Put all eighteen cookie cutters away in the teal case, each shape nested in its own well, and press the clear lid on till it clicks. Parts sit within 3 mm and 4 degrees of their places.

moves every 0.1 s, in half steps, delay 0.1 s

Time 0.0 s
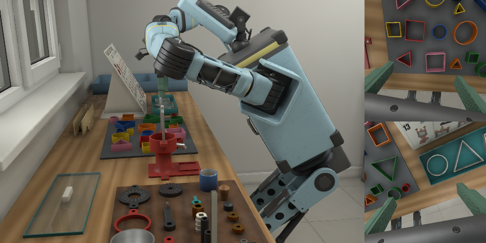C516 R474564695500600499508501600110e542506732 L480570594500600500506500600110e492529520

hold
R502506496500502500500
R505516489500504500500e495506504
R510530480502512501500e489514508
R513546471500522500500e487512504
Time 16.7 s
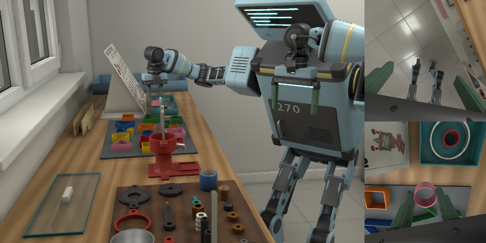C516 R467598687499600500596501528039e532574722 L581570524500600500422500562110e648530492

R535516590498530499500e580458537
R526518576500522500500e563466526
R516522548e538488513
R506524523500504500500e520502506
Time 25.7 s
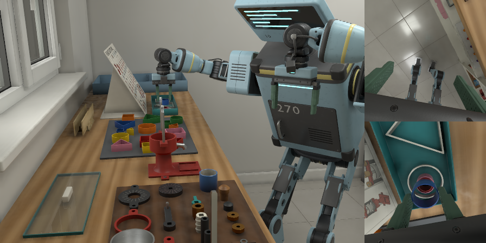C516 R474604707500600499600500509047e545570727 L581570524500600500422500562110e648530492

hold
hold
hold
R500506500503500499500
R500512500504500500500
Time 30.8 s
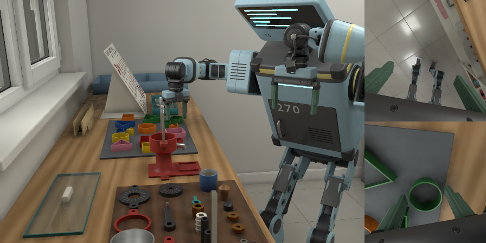C516 R489613655500600500591500542056e528568721 L581570524500600500422500562110e648530492

hold
hold
R500498500
R500486500500500500495
R499472502
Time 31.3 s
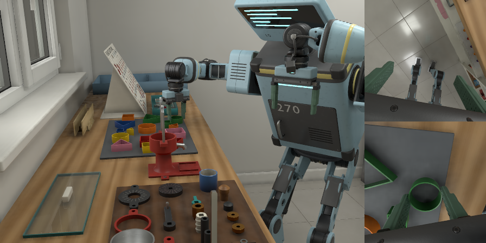C516 R489610655500600500591500542055e528568721 L581570524500600500422500562110e648530492

R498454504
R496442512
R489458535502506501500
R482480561502512501500e534500517
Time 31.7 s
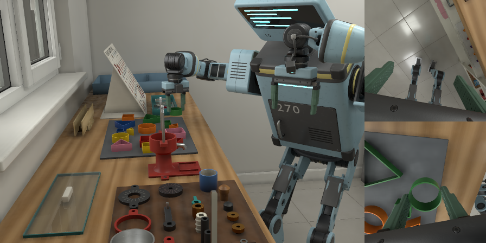C516 R488601659500600500592500540055e528569721 L581570524500600500422500562110e648530492

R475494584500516500500
R469500599500520500500
R469500603500522500500
R468500605500522500500
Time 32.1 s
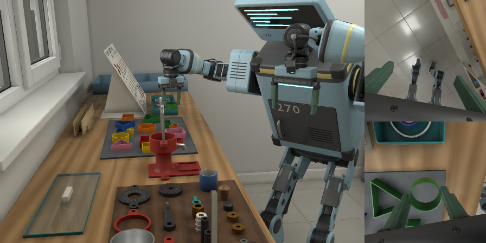C516 R481600682500600499597500525055e538570725 L581570524500600500422500562110e648530492

R468500605502522501500
R469502603502520501500e527494509
R471504591502516501500
R477508576502512501500
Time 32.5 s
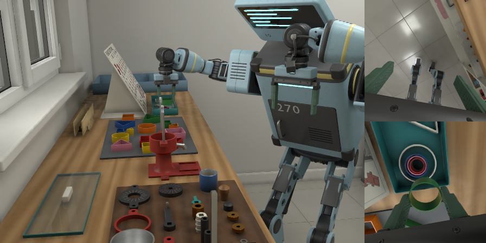C516 R476601701500600499599500512055e544570727 L581570524500600500422500562110e648530492

R486516545502508501500
R493522519
R497516505
hold
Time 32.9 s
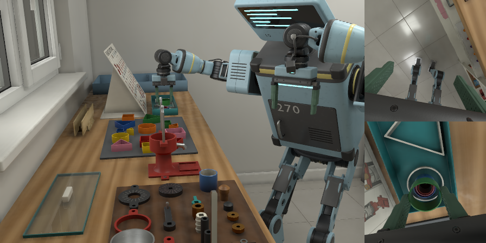C516 R474605707500600500600500509055e545571727 L581570524500600500422500562110e648530492

hold
hold
R499508497
R499516497
R500522500
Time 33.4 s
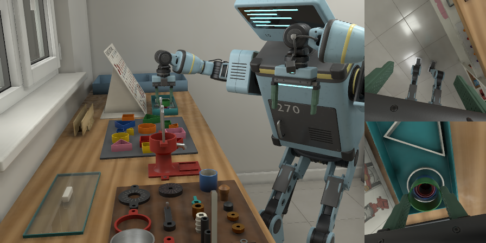C516 R474606707500600500600500509055e545571727 L581570524500600500422500562110e648530492

R500522500
R498522499
R500522500
R500520500
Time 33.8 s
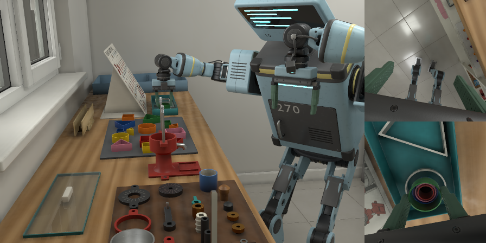C516 R474611707500600500600500509055e546572727 L581570524500600500422500562110e648530492

R500516500
R500510500
hold
hold
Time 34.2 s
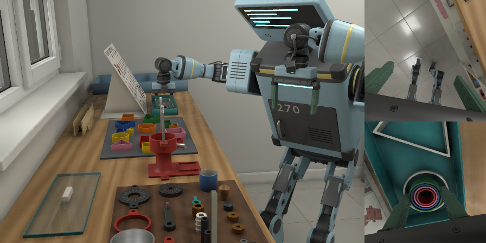C516 R474614707500600500600500509055e546573727 L581570524500600500422500562110e648530492

R500500500500500500510
R500500500500500500508
hold
hold
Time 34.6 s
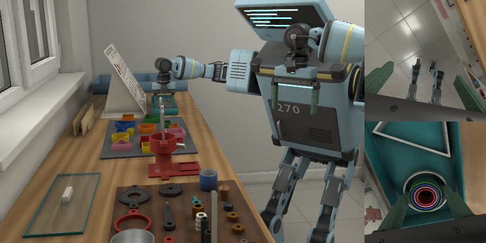C516 R474614707500600500600500509063e546573727 L581570524500600500422500562110e648530492

R500498500
R500488500
R501474498
R499460488
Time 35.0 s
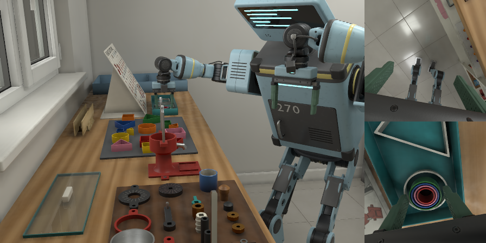C516 R474610707500600500600500509063e546573727 L581570524500600500422500562110e648530492

R496456473500500500513
R493470444500498500500
R489488420500496500500e463490490
R486496405500494500500e452490484
